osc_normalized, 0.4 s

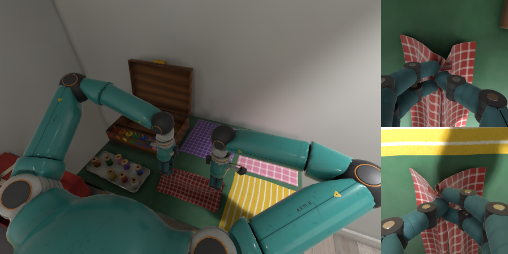R 372 -193 863, 0 0 -100, -100 8 0, 0, tips 0 -4 143, 12 6 146, -12 3 144. L 386 -2 860, 1 1 -100, 100 -9 1, 0, tips 0 -2 143, 12 -13 145, -12 -14 145. Base. Camera -5 -226 1479, 70 24 -68, 30 -95 -3

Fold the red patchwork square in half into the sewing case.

[-0.001, 0.000, 0.183, 0.000, 0.000, 0.000, 1.00, 0.000, 0.000, 0.000, 0.000, 0.000, 0.000, 0.000, 0.000, 0.000, 0.001, 0.001, 0.189, 0.010, 0.007, 0.013, 1.00, 0.000, 0.000, 0.000, 0.000, 0.000, 0.000, 0.000, 0.000, 0.000, 0.000, 0.000, 0.000]
